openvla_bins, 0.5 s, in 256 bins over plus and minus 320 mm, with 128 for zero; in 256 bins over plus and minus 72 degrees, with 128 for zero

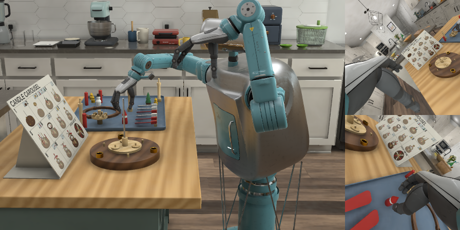R -217 -34 1955, 0 95 30, -88 15 -46, 39, tips 15 20 124, 23 74 126, 7 74 125. L 67 -134 1265, -25 91 32, 96 28 -4, 96, tips 15 12 123, 21 -106 124, 4 -106 125. Base. Camera 626, 0 -96 -30

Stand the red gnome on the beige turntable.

128 145 133 128 128 128 103 128 128 128 128 128 128 128 128 128 128 128 128 128 128 128 255 128 128 128 128 128 128 128 128 128 128 128 128
